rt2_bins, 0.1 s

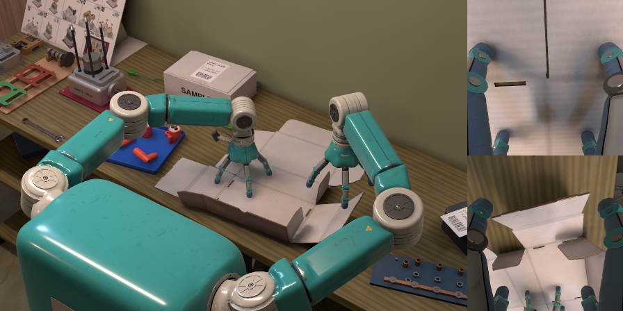R 519 -211 181, 0 0 -100, -57 82 0, 126, tips 0 -73 123, 73 0 123, 0 73 123, -73 0 123. L 571 97 12, 0 0 -100, 69 72 0, 126, tips 0 73 123, 72 0 123, 0 -72 123, -73 0 123. Base. Camera -624 -695 1296, 63 43 -64, 56 -83 -1

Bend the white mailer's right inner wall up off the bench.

0 128 128 128 128 128 128 0 128 128 128 128 128 128 128 128 128 128 128 128 126 125 129 128 128 126 22 128 128 128 128 128 128 128 128 128 128 128 128 128 128 128
